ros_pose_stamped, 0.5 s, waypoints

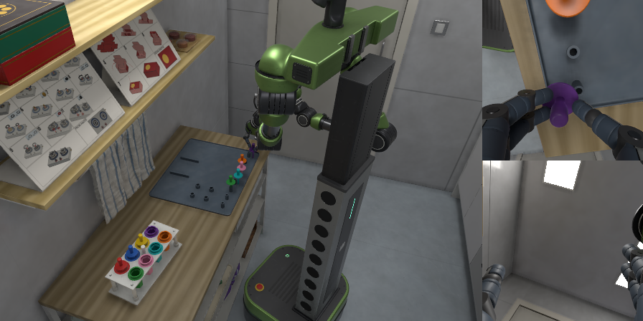R 304 -224 1351, 20 -1 98, -98 1 20, 126, tips 0 -75 146, 12 74 147, -12 74 147. L 475 -203 854, 0 0 -100, 100 9 0, 21, tips 0 19 145, 12 -19 146, -12 -19 146. Base. Camera -518 1155 2122, 48 -61 -63, -78 -63 1
right_pose: {position: {x: 0.3040, y: -0.2236, z: 1.3511}, orientation: {x: 0.072, y: 0.067, z: 0.701, w: 0.706}}
right_gripper: {position: 0.1261}
right_thumb: {thumb_x: 0.0000, thumb_y: -0.0749, thumb_z: 0.1456}
right_index: {index_x: 0.0115, index_y: 0.0737, index_z: 0.1467}
right_middle: {middle_x: -0.0115, middle_y: 0.0737, middle_z: 0.1467}
left_pose: {position: {x: 0.4750, y: -0.2028, z: 0.8539}, orientation: {x: -0.674, y: -0.739, z: 0.000, w: 0.001}}
left_gripper: {position: 0.0214}
left_thumb: {thumb_x: 0.0000, thumb_y: 0.0193, thumb_z: 0.1453}
left_index: {index_x: 0.0115, index_y: -0.0188, index_z: 0.1464}
left_middle: {middle_x: -0.0115, middle_y: -0.0194, middle_z: 0.1462}
base: {forward: 0.0000, left: 0.0000, turn_left: 0.000}

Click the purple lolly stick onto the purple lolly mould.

right_pose: {position: {x: 0.3040, y: -0.2235, z: 1.3511}, orientation: {x: 0.071, y: 0.067, z: 0.701, w: 0.707}}
right_thumb: {thumb_x: 0.0000, thumb_y: -0.0748, thumb_z: 0.1456}
right_index: {index_x: 0.0115, index_y: 0.0736, index_z: 0.1468}
right_middle: {middle_x: -0.0115, middle_y: 0.0736, middle_z: 0.1468}
left_pose: {position: {x: 0.4752, y: -0.2028, z: 0.8538}, orientation: {x: -0.673, y: -0.739, z: 0.000, w: 0.000}}
left_gripper: {position: 0.0116}
left_thumb: {thumb_x: 0.0000, thumb_y: 0.0138, thumb_z: 0.1454}
left_index: {index_x: 0.0115, index_y: -0.0121, index_z: 0.1464}
left_middle: {middle_x: -0.0115, middle_y: -0.0142, middle_z: 0.1462}
base: {forward: 0.0000, left: -0.0001, turn_left: 0.000}
